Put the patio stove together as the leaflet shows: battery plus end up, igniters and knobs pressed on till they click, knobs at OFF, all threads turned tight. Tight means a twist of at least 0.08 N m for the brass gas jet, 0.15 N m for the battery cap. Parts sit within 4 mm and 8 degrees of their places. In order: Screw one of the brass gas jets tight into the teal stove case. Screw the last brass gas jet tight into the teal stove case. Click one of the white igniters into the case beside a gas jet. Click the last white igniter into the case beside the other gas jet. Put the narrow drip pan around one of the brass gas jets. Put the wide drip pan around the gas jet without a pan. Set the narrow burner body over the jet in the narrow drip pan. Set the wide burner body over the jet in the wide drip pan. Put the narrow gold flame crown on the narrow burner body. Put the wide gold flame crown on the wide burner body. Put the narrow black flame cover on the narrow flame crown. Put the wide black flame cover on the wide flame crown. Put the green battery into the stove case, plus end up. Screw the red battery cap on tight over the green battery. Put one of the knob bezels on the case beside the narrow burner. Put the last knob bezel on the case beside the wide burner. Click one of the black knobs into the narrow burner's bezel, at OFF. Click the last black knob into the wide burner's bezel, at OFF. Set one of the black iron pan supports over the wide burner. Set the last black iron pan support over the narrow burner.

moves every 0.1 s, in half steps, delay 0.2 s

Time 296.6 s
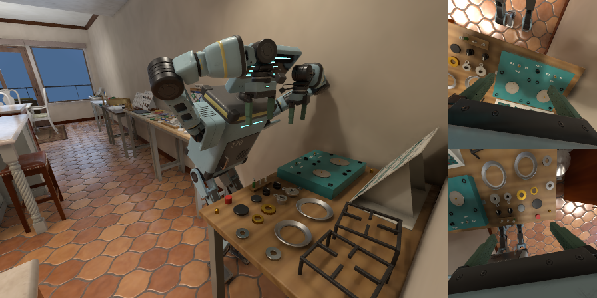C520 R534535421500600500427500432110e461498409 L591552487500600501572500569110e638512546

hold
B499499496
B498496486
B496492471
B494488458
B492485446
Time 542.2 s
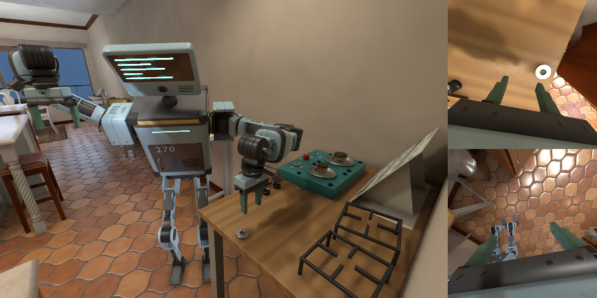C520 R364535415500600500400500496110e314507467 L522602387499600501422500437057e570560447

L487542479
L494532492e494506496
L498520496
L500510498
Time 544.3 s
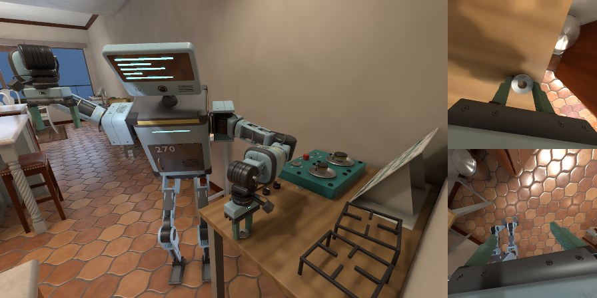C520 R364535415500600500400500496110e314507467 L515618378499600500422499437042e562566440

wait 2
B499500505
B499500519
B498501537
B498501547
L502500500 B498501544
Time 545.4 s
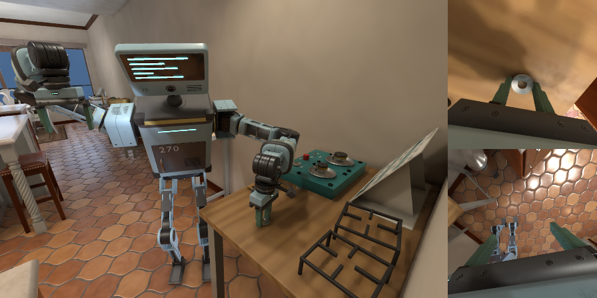C520 R380535406500600500402500481110e322507450 L535618392499600500433499426042e572566460

hold
hold
hold
hold
hold
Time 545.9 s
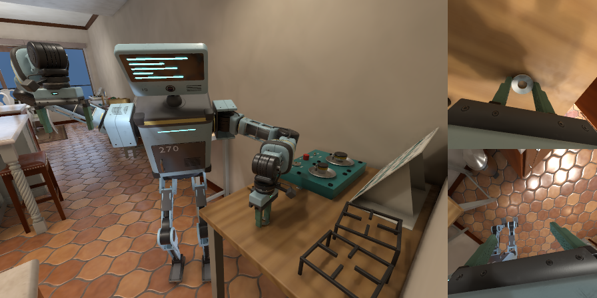C520 R379535406500600500402500481110e322507450 L534618392499600500432499426042e572566460

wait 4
L504480504
L507460510500498500500
L521446527500496500500
L536440546500496500500
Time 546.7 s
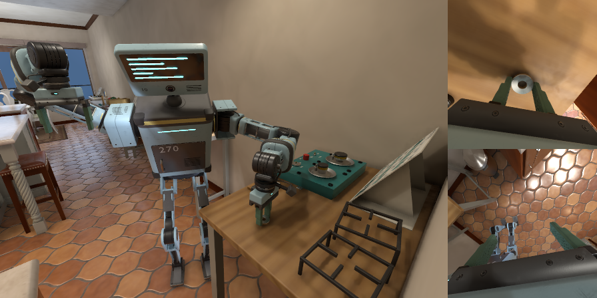C520 R379535406500600500402500481110e322507450 L535615392499600500432499426042e572566460

L551444565500496500500
L562452577500494500500
L570462586502492500500
L572468590502492500500
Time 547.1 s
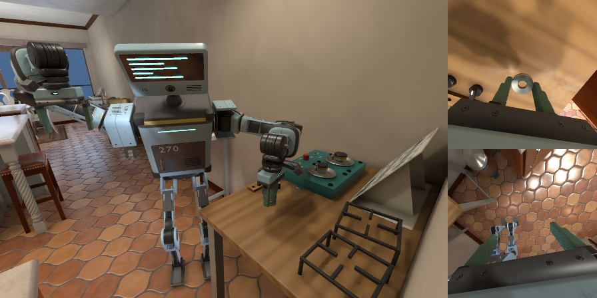C520 R379535406500600500402500481110e322507450 L544603404500600499435499424042e579561469

L571476594502492500500
L573480594500492500500
L573484592500492500500
L573486592502490500500
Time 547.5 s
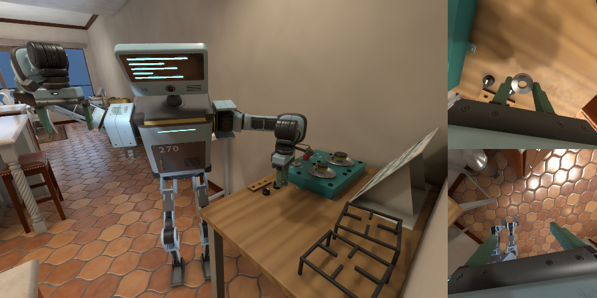C520 R379535406500600500402500481110e322507450 L558597421500600499439499421042e587557491

L573488594502490500500
L573490594500490500500
L573492594500490500500
L573494594502490500500e477484597
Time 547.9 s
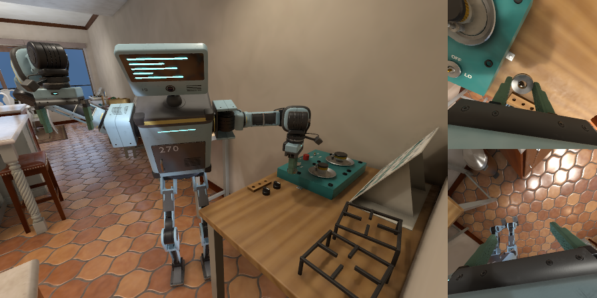C520 R379535406500600500402500481110e322507450 L576594443499600499446499416042e589552516

L575496594502490500500e474492587
L573496592500492500500
L573496594500492498500
L573500596502490498500
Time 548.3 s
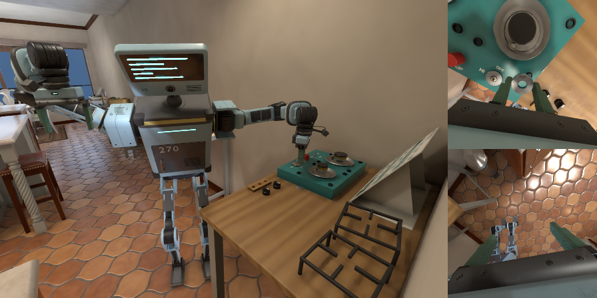C520 R379535406500600500402500481110e322507450 L592593463499600499452499412042e585549538

L573500594500490500500
L573500592500492500500e470496549
L573502594500492498500e474500539
L571506592500494498500e478500531
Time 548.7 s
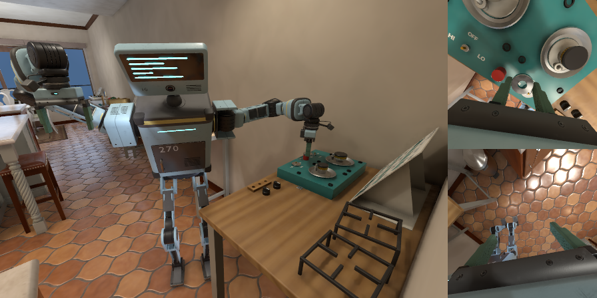C520 R379535406500600500402500481110e322507450 L609593484499600499458498409042e577546553

L564510581500494500500e485500521
L554516571
L543524556502496498500
L532528542
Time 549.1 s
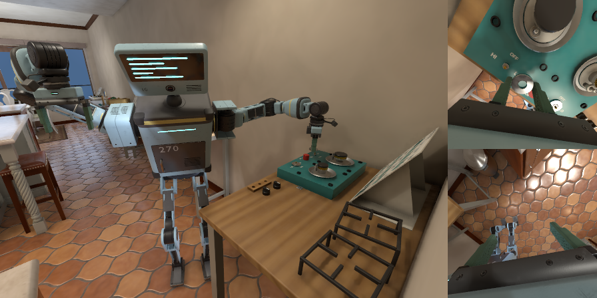C520 R379535406500600500402500481110e322507450 L624595502499600498462498407042e573546560

L517528523
L506524506500500500500
L502516500
hold
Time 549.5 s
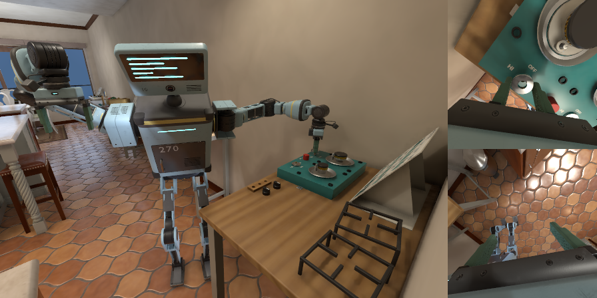C520 R379535406500600500402500481110e322507450 L630601510500600499464499407042e571546561

L500502500
hold
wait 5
L498502498
L498506496
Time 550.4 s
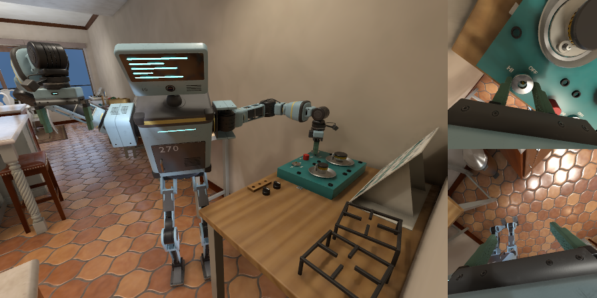C520 R379535406500600500402500481110e322507450 L630602510500600499464499407042e572546561

L500508498
L500510500
L500510500
L500510500
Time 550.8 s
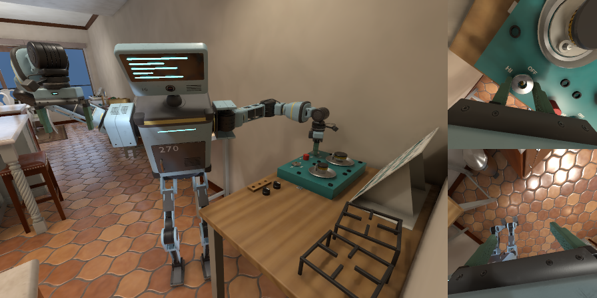C520 R379535406500600500402500481110e322507450 L630603509500600499464499407042e572547561

hold
hold
hold
L500504500500500502500
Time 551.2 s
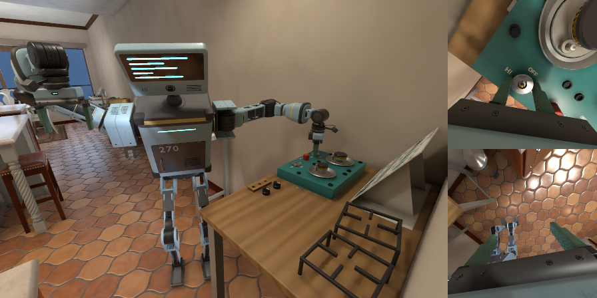C520 R379535406500600500402500481110e322507450 L630605509500600499464499407042e572547561

L500506500
L500506500
hold
hold
L500500500500500500510
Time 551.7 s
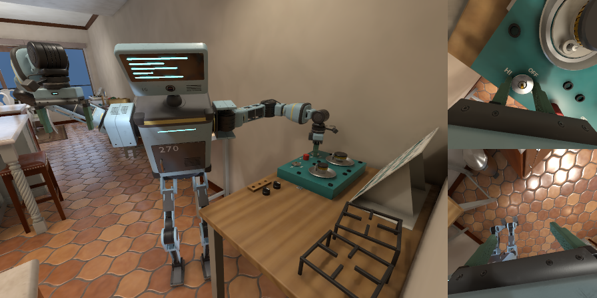C520 R379535406500600500402500481110e322507450 L630606509499600499464499407042e572547560

hold
hold
hold
L500496500
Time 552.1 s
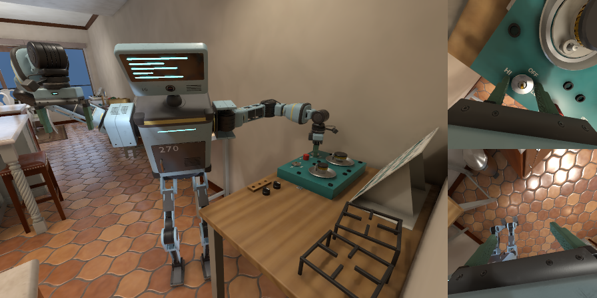C520 R379535406500600500402500481110e322507450 L630606509499600499464499407052e572547560

L498480498
L492462494500502500500
L475454479500504500500e498498502
L458456462500506500500e498500502
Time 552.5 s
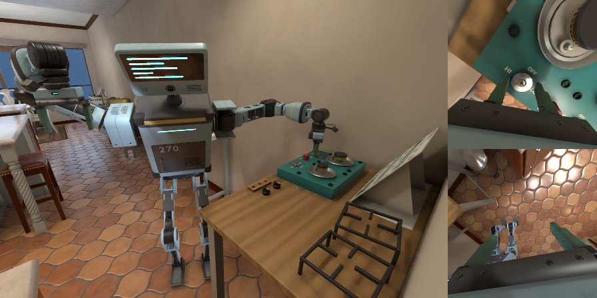C520 R379535406500600500402500481110e322507450 L629603509499600499464499407052e572547560

L439466443500510500500e500500500
L423476430500512500500
L414488422500514500500
L412496419500516500500
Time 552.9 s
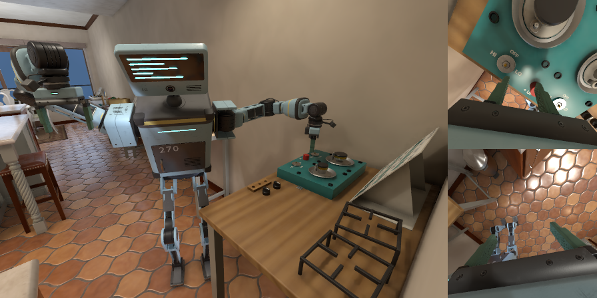C520 R379535406500600500402500481110e322507450 L619595499500600499458499409052e572546561

L412500419500516502500e521504471
L412502419500518502472e528512461
L412504417500518502500
L412506417500518502500
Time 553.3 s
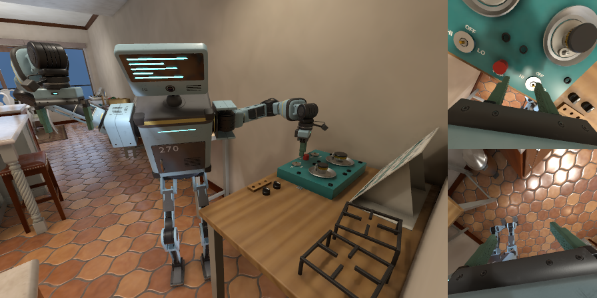C520 R379535406500600500402500481110e322507450 L599594482500600500448500415052e574546557

L410508419500518502500
L412506419498518500500
L412510421500518500500
L412514421500518502500
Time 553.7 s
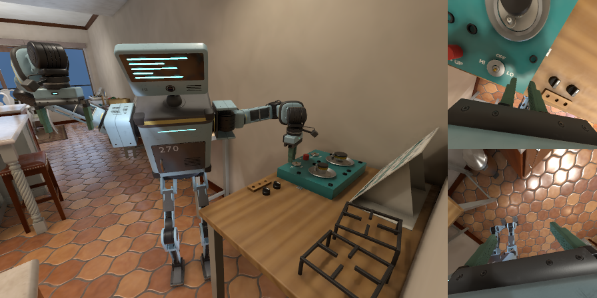C520 R379535406500600500402500481110e322507450 L579595465499600500436500423024e582547544

L414518422500516502500
L418522424500514500500
L425526434498512500500
L439530445498510502500
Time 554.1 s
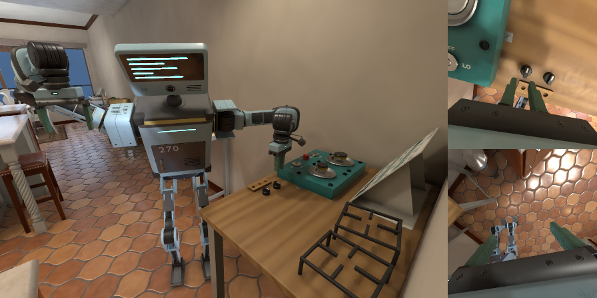C520 R379535406500600500402500481110e322507450 L560598448499600501427500432024e588551523

L454536460500506502500e499514440
L469538472500504500500
L485530485
L494524496500502500500
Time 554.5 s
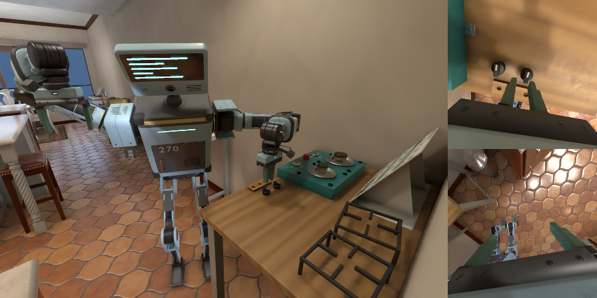C520 R379535406500600500402500481110e322507450 L548605438499600501423500437024e589556504

L498514498
L500506500
hold
hold
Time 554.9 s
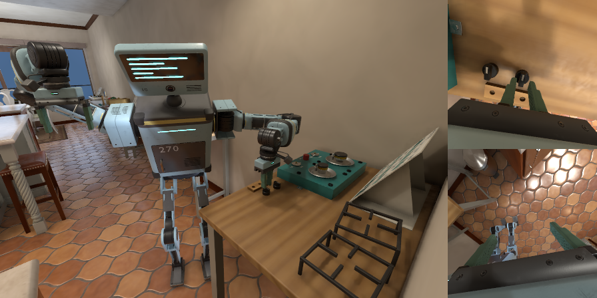C520 R379535406500600500402500481110e322507450 L546609436499600501422500438024e589558501

hold
L502514500
L502528500500502500500
L502528500
L500520500
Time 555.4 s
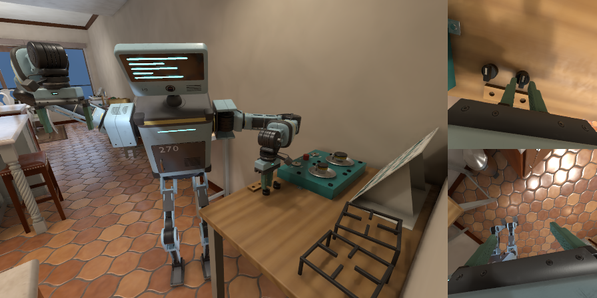C520 R379535406500600500402500481110e322507450 L546612437499600501422500438024e589558501

L500510500
hold
L500502500500500500475
hold
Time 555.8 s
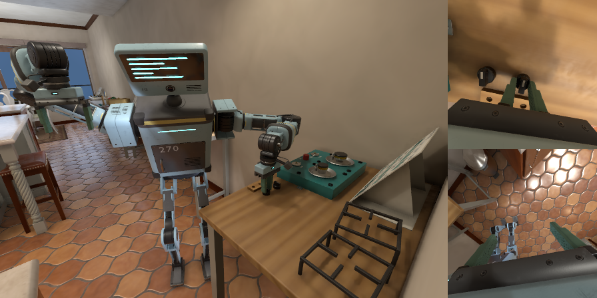C520 R379535406500600500402500481110e322507450 L546615436499600500421500438024e589559501

hold
hold
hold
hold
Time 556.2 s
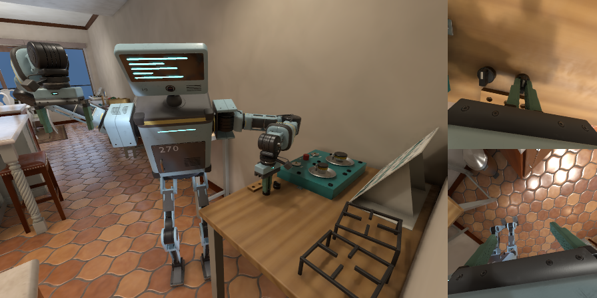C520 R379535406500600500402500481110e322507450 L546615436499600500421500438011e589559501

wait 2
L500480502
L504458506
L519440517
L534434534
L555438555
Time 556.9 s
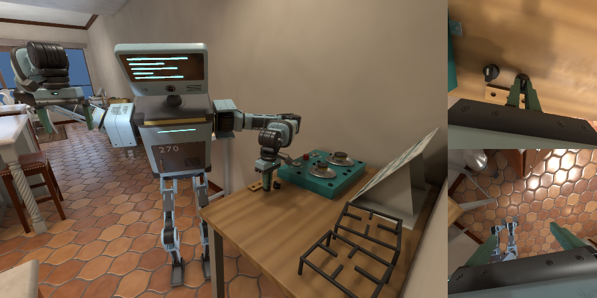C520 R379535406500600500402500481110e322507450 L547609437499600500421500438011e589558502

L573450570
L582464578500498500500
L586476580e478482615
L586486582
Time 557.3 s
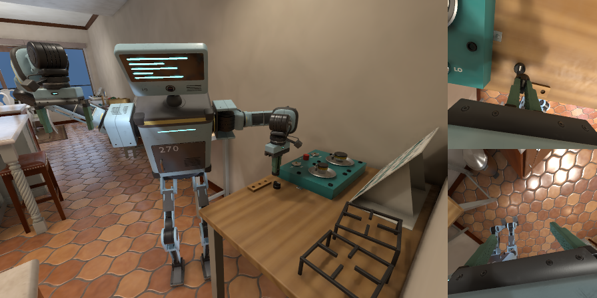C520 R379535406500600500402500481110e322507450 L561597450499600500421499438011e589552518

L584492582500500500500
L576498576
L567500567
L555502553
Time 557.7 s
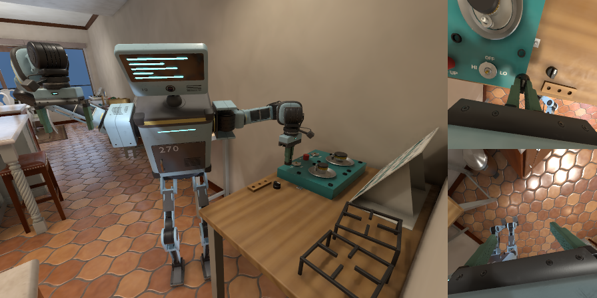C520 R379535406500600500402500481110e322507450 L579594467499600499422498438011e583548542

L546506542
L533508530e487504521
L521510519
L509508510
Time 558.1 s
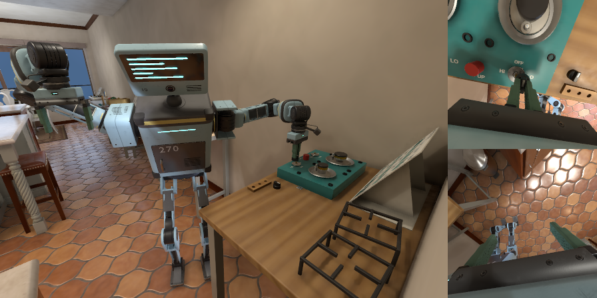C520 R379535406500600500402500481110e322507450 L591595478499600499422499438011e577546554

hold
L500502500
L500502498
hold
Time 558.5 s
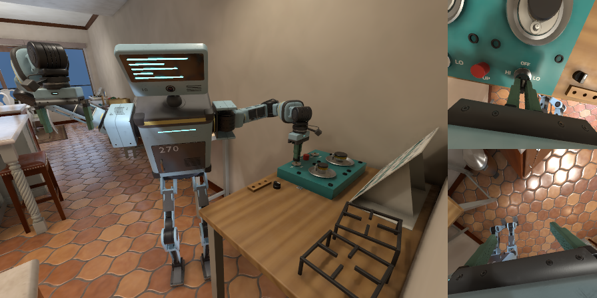C520 R379535406500600500402500481110e322507450 L593596480499600499422499438011e575546556

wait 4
L500502500
L500504500
L500508500
L500510500
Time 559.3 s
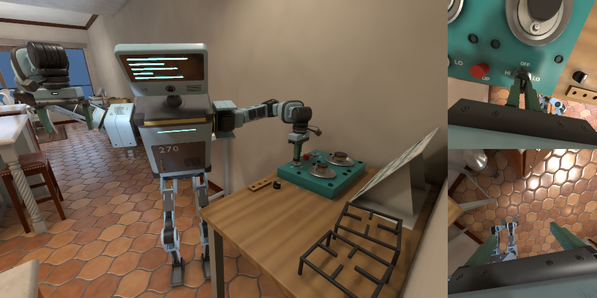C520 R379535406500600500402500481110e322507450 L593597480499600499422499438011e576546555

L500510500
L500508500
L500506500
hold
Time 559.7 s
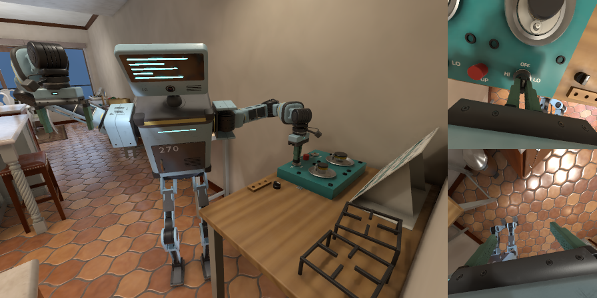C520 R379535406500600500402500481110e322507450 L593599480499600499422499438011e575546555

hold
hold
L500508500
L500518500
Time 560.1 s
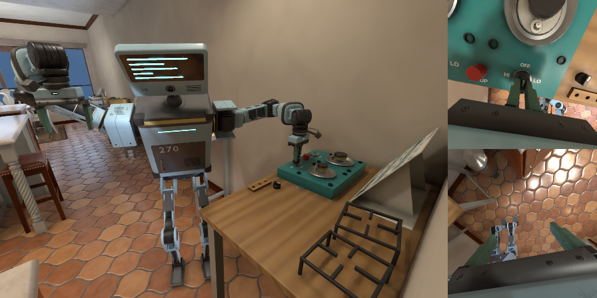C520 R379535406500600500402500481110e322507450 L593599480499600499422499438011e575546555

L500518500
L500520500
L500520500
L500518500
